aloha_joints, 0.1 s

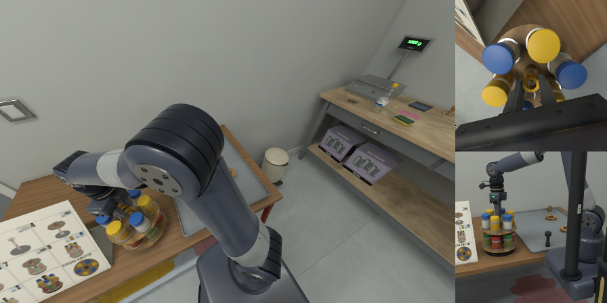R joints -47 29 82 0 69 -15, 371 332 197, 0 0 -100, 88 -48 0, 27. Torso joints 501. Base. Camera 13 118 708, 63 -31 -71, -45 -89 0
[-0.815, 0.506, 1.428, 0.002, 1.208, -0.260, 0.24, 0.501, 0.000, 0.000, 0.000]

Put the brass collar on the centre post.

[-0.814, 0.513, 1.436, 0.002, 1.192, -0.261, 0.15, 0.501, 0.000, 0.000, 0.000]
